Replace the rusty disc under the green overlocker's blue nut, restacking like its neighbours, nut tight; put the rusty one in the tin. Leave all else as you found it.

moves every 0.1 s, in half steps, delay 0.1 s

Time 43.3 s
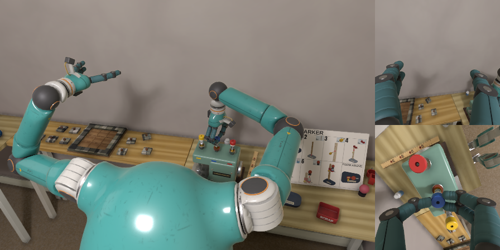C536 R526691487499600500452500412017t500482629i512516631m488516631e578643433 L420605481540506591592502460126t500575645i512426647m488426647e356664429

R500496500500476500500
R500500500500496500500
hold
R502498500
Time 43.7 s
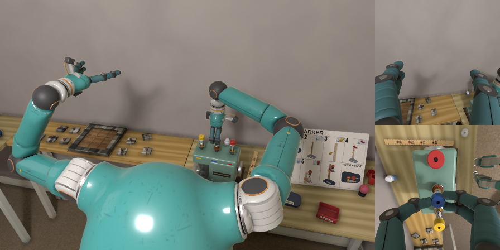C536 R526690487500600500470500405017t500482629i512516631m488516631e578643434 L420604481540506591592502460126t500575645i512426647m488426647e356664429

R502486500t500507497i500493496m500493496
R500474498t500506497
R490472494t500505498i500494497m500494497
R477480491
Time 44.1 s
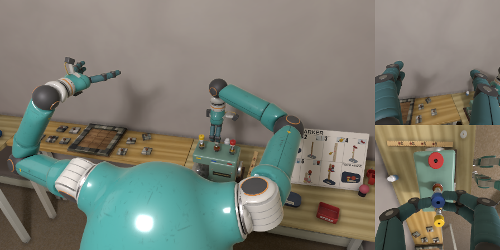C536 R526686486500600500469500405017t500482629i512516631m488516631e577641434 L420604481540506591592502460126t500575645i512426647m488426647e356664429

R464490485t500504498
R457498481i500495497m500495497
R463506482t500504499
R473516488
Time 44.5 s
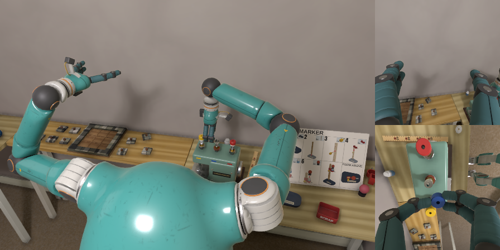C536 R517686482500600500469500405017t500482629i512516631m488516631e574641435 L420604481540506591592502460126t500575645i512426647m488426647e356664429

R486532493
R495546497e502518500
R500562500e503526497
R500570500e503534495
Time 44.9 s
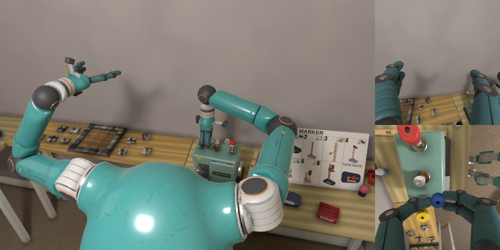C536 R516695482500600500469500405017t500482629i512516631m488516631e574645435 L420604481540506591592502460126t500575645i512426647m488426647e356664429

R500562498
R500546500
R500528500
R500514500t500503499i500497498m500497498
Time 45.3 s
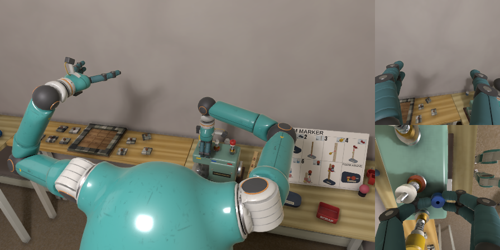C536 R516705482500600500469500405017t500482629i512516631m488516631e574650435 L420605481540506591592502460126t500575645i512426647m488426647e356664429

R500506500500502500500t500501499i500499499m500499499
R500504500500504500500t500499500i500501500m500501500
R500506500500502500500t500498500i500502500m500502500
R500506500500498500500t500496500i500504500m500504500
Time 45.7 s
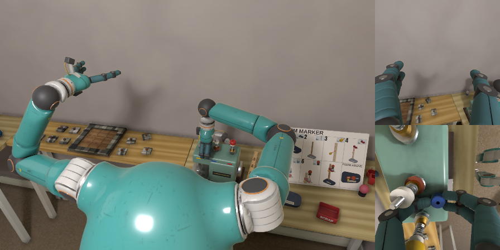C536 R516707482500600500468500405020t500480629i512517630m488517630e574651435 L420604481540506591592502460126t500575645i512426647m488426647e356664429

Rt500495500i500505500m500505500
R500504500500502500500t500492501i500509501m500509501
Rt500492501i500509501m500510501
Ri500508501m500509501
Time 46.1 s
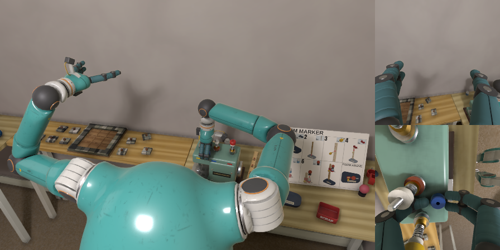C536 R516707482500600500468500405034t500473629i512524630m488524630e574651435 L420604481540506591592502460126t500575645i512426647m488426647e356664429

Rt500495502i500506501m500507501
Rt500497501i500505501
R502500500t500497501i500501500m500501500
R502482500i500498500m500497500
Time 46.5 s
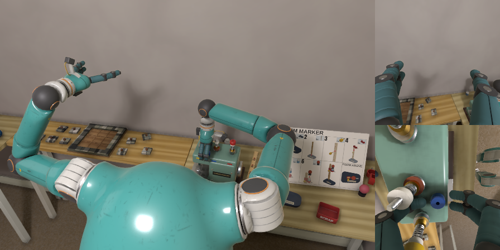C536 R516706482500600500468500405042t500470629i512529631m488529631e574651435 L420605481540506591592502460126t500575645i512426647m488426647e356664429

R502456500t500499502i500497500
R500430500t500503501
R500420502t500504500
R498430500
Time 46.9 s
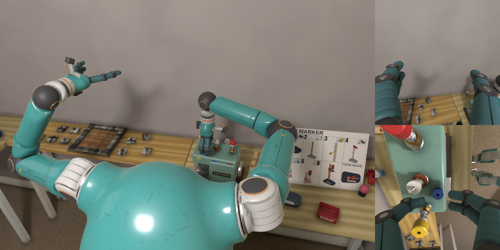C536 R516694482500600501468500405037t500472630i512526631m488526631e574645435 L420604481540506591592502460126t500575645i512426647m488426647e356664429

R500450502t500504499i500496500m500496500
R511468506t500504500i500495500m500495500
R521478510t500504500i500495500m500495500
R534490515t500503500
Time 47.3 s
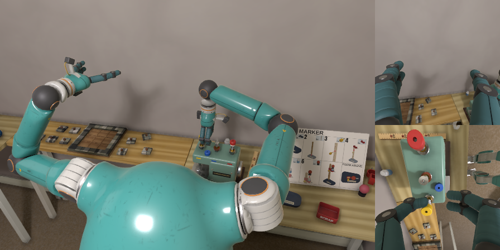C536 R518686483500600500468500405029t500476630i512522631m488522631e574641435 L420604481540506591592502460126t500575645i512426647m488426647e356664429

R541498520500498500500t500499499i500499499m500499499
R539508518t500501498i500498499m500498499
R527516512500498500500t500499500i500499500m500499500
R514526507t500502500i500498500m500498500
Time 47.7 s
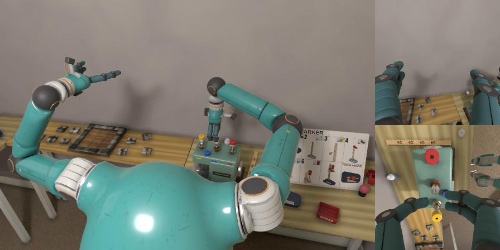C536 R526687486499600500469500405026t500477629i512520630m488520630e577641434 L420604481540506591592502460126t500575645i512426647m488426647e356664429

R505532503i500501501m500501501
R500532500i500501500e502510500
R500528498
R500520500
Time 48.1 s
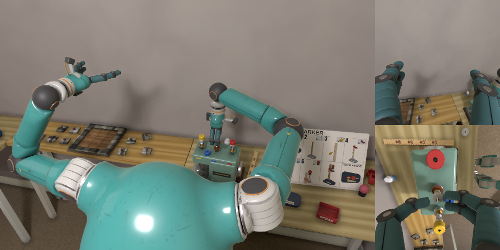C536 R526693486500600500469500405025t500478629i512520631m488520631e578644433 L420605481540506591592502460126t500575645i512426647m488426647e356664429

R500514500
hold
hold
Rt500504500i500496500m500496500
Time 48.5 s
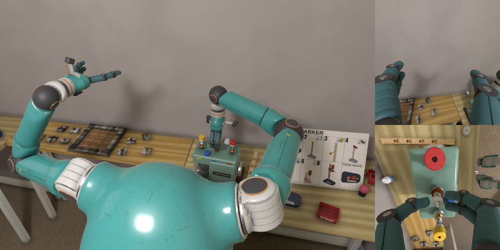C536 R526695486500600500469500405025t500478629i512521630m488520631e578645433 L420604481540506591592502460126t500575645i512426647m488426647e356664429

Rt500505500i500495500m500495500
Rm500495500
Rt500503500i500495500m500495500
Rt500503500i500495500m500495500
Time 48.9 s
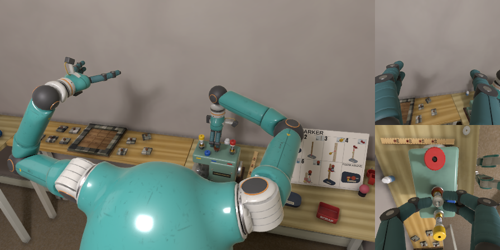C536 R526695486500600500469500405016t500483629i512516630m488515631e578645433 L420604481540506591592502460126t500575645i512426647m488426647e356664429

Rt500498500i500495500m500495500
Ri500495500m500497500
Ri500495500m500500499
Ri500495500
